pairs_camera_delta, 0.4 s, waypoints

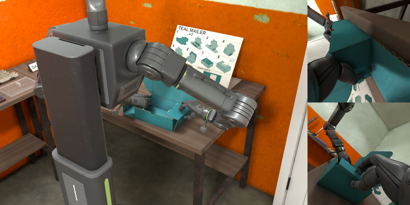R 134 47 1484, -53 31 79, -50 -87 0, 25, tips 13 20 104, 17 58 106, 4 57 106, -10 58 102, -23 60 91. L -33 6 1640, 44 -1 90, -87 -23 43, 0, tips 13 -33 103, 18 -43 105, 4 -44 104, -10 -44 102, -23 -41 92. Base. Camera 879, -3 -86 -51

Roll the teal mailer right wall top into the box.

R: position x=-13 y=-4 z=+21 rotation rx=-5.7 ry=+4.7 rz=-15.0 grip=-2 thumb thumb_x=-1 thumb_y=+3 thumb_z=+0 index index_x=+0 index_y=+0 index_z=+0 middle middle_x=+0 middle_y=-1 middle_z=+0 ring ring_x=+0 ring_y=+1 ring_z=+0 little little_x=+0 little_y=+0 little_z=+0 | L: position x=-2 y=+8 z=+3 rotation rx=-1.8 ry=-0.7 rz=+0.5 thumb thumb_x=+5 thumb_y=-28 thumb_z=-15 index index_x=-2 index_y=+17 index_z=-9 middle middle_x=+0 middle_y=+6 middle_z=-3 ring ring_x=+1 ring_y=+4 ring_z=-1 little little_x=+0 little_y=+0 little_z=+0 | base forward=+0 left=+0 turn_left=+0.0
